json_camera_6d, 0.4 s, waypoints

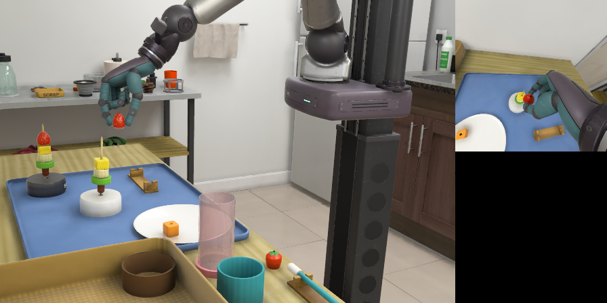R -220 -66 1068, -3 100 -8, -100 -3 0, 10, tips 15 29 124, 15 65 125, 6 44 67, -10 41 59, -22 41 54. Camera 420, 3 -96 -27
{"arm": {"position": [-0.220, -0.066, 1.068], "rotation": [0.001, -0.077, -0.997, -1.000, -0.026, 0.001], "gripper": 0.010, "thumb": [0.015, 0.029, 0.124], "index": [0.015, 0.065, 0.125], "middle": [0.006, 0.044, 0.067], "ring": [-0.010, 0.041, 0.059], "little": [-0.022, 0.041, 0.054]}}

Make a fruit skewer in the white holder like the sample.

{"arm": {"position": [-0.249, -0.054, 1.054], "rotation": [0.002, -0.076, -0.997, -1.000, -0.026, 0.000], "gripper": 0.000, "thumb": [0.016, 0.034, 0.122], "index": [0.016, 0.059, 0.124], "middle": [0.006, 0.044, 0.067], "ring": [-0.010, 0.041, 0.059], "little": [-0.021, 0.041, 0.054]}}
